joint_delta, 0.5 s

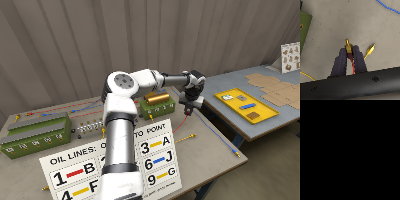R joints 7 110 109 80 -109 -70 -33, 685 -434 117, 8 -9 -99, -75 -66 -1, 15. Torso joints 675. Base. Camera 250 -32 630, 74 -30 -61, -37 -93 0

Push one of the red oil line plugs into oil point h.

R474497501475508478327485
